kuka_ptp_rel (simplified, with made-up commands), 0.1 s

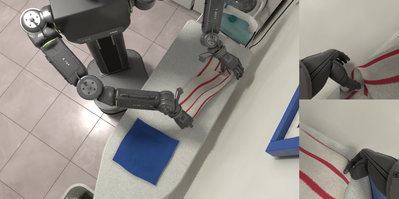R joints 74 -17 -91 51 54 -50 51, 543 251 904, -7 14 -99, 87 49 1, 0, tips 9 46 96, 16 28 99, 4 55 104, -9 35 100, -24 40 91. L joints 71 103 -107 123 -7 -49 109, 409 520 923, 37 24 -90, -76 -48 -44, 70, tips 13 2 104, 18 -80 105, 3 -81 105, -11 -81 102, -23 -80 90. Torso joints 734. Camera 693 37 2003, -25 8 -96, 31 95 -1

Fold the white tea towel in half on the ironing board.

L: PTP_REL {A1 -0.16, A2 -0.62, A3 -0.47, A4 -0.50, A5 -0.69, A6 -0.18, A7 0.83}
L: GRIP(69.7)
